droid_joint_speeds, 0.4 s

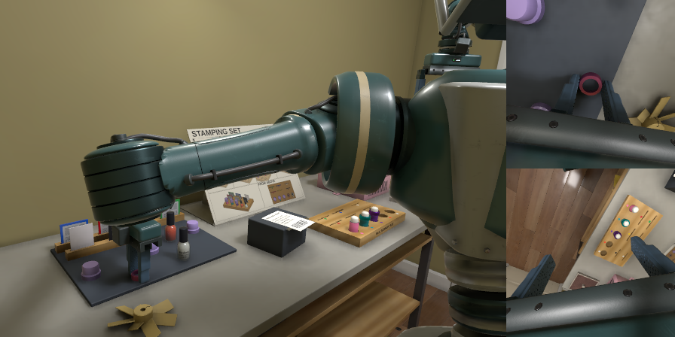R joints 132 23 -101 89 -52 97 -115, 411 -69 379, 0 0 -100, 0 100 0, 110. L joints 102 129 -115 108 -102 77 -58, 143 593 21, 0 0 -100, -64 -77 -1, 33. Torso joints 371. Base. Camera -482 317 414, 97 8 -24, 9 -99 5

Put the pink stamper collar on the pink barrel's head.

[0.00, 0.00, 0.00, 0.00, 0.00, 0.00, 0.00, 0.00, 0.01, 0.01, 0.04, 0.03, 0.00, 0.05, 0.01, 0.82, 0.001, 0.000, 0.000, 0.000]
